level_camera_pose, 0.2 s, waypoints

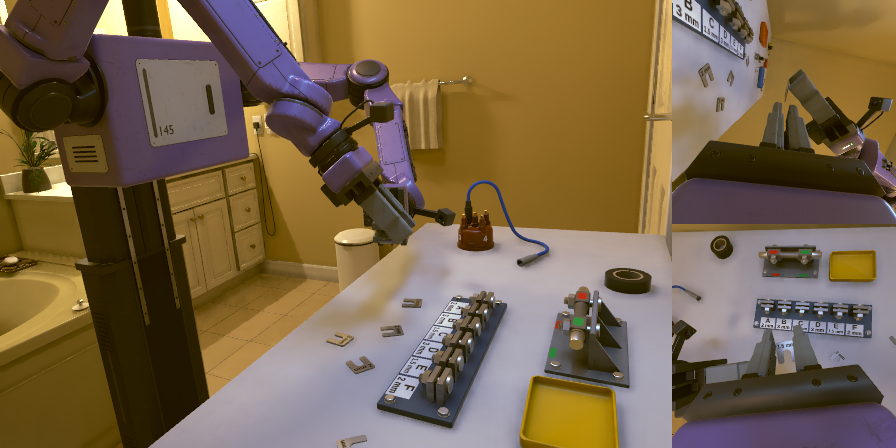R 73 180 628, 60 79 -15, -25 0 -97, 27. L 52 198 682, -25 0 -97, 0 -100 0, 9. Camera 328, -2 26 97, 100 9 0
R518545407560579485475500403027 L513549421475500403500400500009

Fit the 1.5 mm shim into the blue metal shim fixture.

R518545407560579485475500403019 L512549418476500403499400500009
